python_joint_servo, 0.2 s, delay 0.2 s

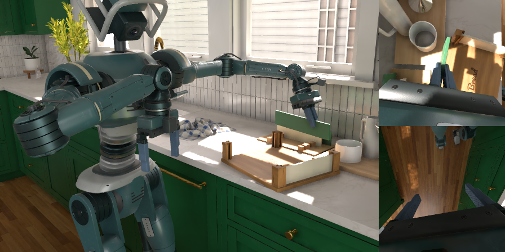R joints 87 52 -73 135 -81 102 -96, 307 -174 199, 0 0 -100, 0 100 0, 110. L joints 74 84 -76 86 -79 61 -27, 493 506 143, 44 -20 -88, -43 -90 -1, 8. Torso joints 487. Base. Camera 894 -890 545, -55 79 -27, 83 56 -4
right.servo_j([1.517, 0.916, -1.269, 2.363, -1.408, 1.776, -1.682])
right.gripper.move(0.110)
left.servo_j([1.284, 1.468, -1.322, 1.497, -1.384, 1.070, -0.475])
left.gripper.move(0.008)
torso.move(0.487)
base.move(0.000, 0.000, 0.000)

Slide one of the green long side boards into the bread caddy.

right.servo_j([1.511, 0.914, -1.259, 2.363, -1.407, 1.782, -1.681])
left.servo_j([1.409, 1.380, -1.458, 1.531, -1.423, 1.047, -0.392])
left.gripper.move(0.000)
